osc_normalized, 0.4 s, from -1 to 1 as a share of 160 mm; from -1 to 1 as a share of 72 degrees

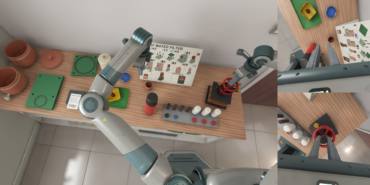R 589 -176 934, 0 0 -100, 46 -89 0, 22. L 632 356 1000, 0 0 -100, 94 -33 0, 25. Base. Camera 140 375 1827, 40 0 -92, -1 -100 0

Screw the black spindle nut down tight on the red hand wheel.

[0.000, 0.000, 0.000, 0.001, -0.003, -0.635, 0.71, 0.000, 0.000, 0.000, 0.000, 0.000, 0.000, 0.61, 0.000, 0.000, 0.000]
